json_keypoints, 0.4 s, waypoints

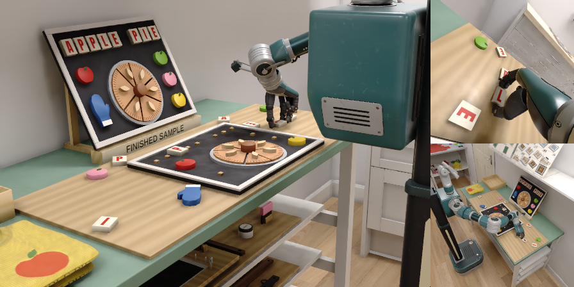R 489 -467 24, 0 -2 -100, -6 -100 2, 55, tips 15 12 124, 24 81 125, 6 82 126, -10 40 66, -21 39 59. Base. Camera -315 964 480, 56 -77 -30, -81 -58 -2
{"arm": {"points": [489.4, -465.1, 143.7, 491.4, -429.9, 23.1, 487.1, -504.5, 24.4], "thumb": [14.7, 11.8, 124.2], "index": [23.6, 81.1, 125.5], "middle": [5.9, 81.7, 125.5], "ring": [-9.6, 40.2, 66.2], "little": [-21.0, 39.5, 59.3]}, "base": [0.0, 0.0, 0.000]}

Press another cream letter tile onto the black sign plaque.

{"arm": {"points": [489.6, -464.4, 144.6, 490.7, -436.8, 23.9, 487.1, -497.7, 25.3], "thumb": [14.7, 16.8, 124.2], "index": [23.6, 72.3, 125.5], "middle": [5.9, 72.9, 125.6], "ring": [-9.7, 40.1, 66.3], "little": [-20.9, 39.8, 58.6]}, "base": [0.0, 0.1, 0.000]}
